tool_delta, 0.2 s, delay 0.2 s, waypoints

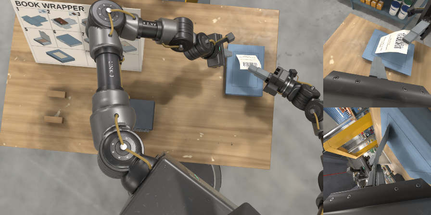R 322 1157 236, -83 17 52, -3 94 -34, 0. L 244 1182 296, 65 76 7, 11 1 -99, 0. Base. Camera 1270, 0 100 8, 100 0 0

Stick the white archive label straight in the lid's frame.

R495513496499500501499 L509502521499499501501 B500500500
